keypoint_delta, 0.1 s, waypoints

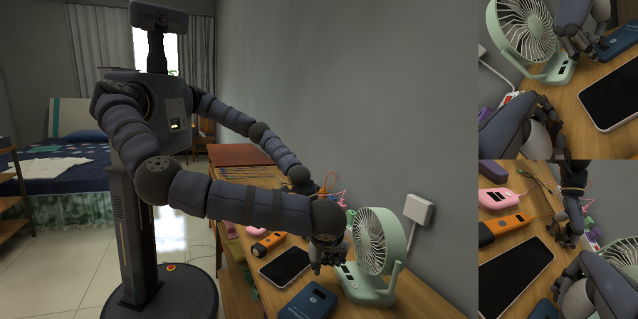R 201 409 474, 0 100 0, 53 0 85, 0, tips 21 44 80, 17 47 124, 6 43 75, -10 40 66, -21 34 61. L 247 446 615, -6 99 -9, -68 3 74, 14, tips 18 -26 106, 18 -65 107, 7 -43 73, -10 -40 63, -21 -39 57. Base. Camera 442, 1 28 96, 100 -3 0

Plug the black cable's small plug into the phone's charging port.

R500500501t500500500i500501501m500500500r500500500l500500500 L500501501497500501504499495t499501500i500500500m500500501r500500502l500500501 B500500499
